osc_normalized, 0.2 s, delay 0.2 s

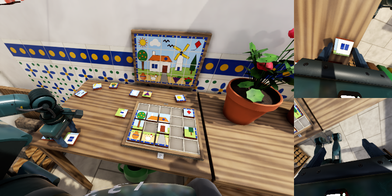R 303 -286 1081, 0 0 -100, 0 -100 0, 110. L 254 443 825, 0 0 -100, -96 -28 0, 61. Base. Head 22 41. Camera 107 31 1297, 70 28 -66, 37 -93 0

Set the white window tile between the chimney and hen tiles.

[0.000, 0.000, 0.000, 0.000, 0.000, 0.000, -1.00, -0.002, 0.000, -0.002, 0.000, 0.000, 0.000, 0.20, 0.000, 0.000, 0.000, 0.000, 0.000]
